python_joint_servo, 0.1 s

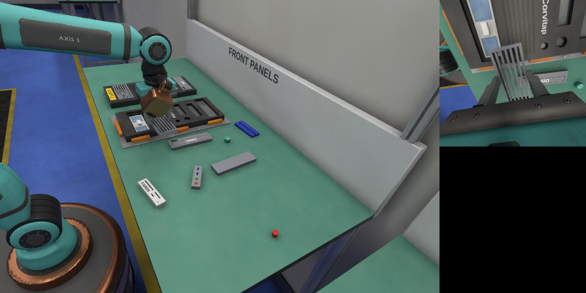R joints 9 -16 118 0 78 85, 481 -65 85, 1 -1 -100, 100 -7 1, 57. Camera 183 -726 525, 52 60 -61, 80 -60 8
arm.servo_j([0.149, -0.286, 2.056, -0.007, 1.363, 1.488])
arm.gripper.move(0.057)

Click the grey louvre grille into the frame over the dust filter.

arm.servo_j([-0.007, -0.323, 2.087, 0.003, 1.376, 1.687])
arm.gripper.move(0.047)
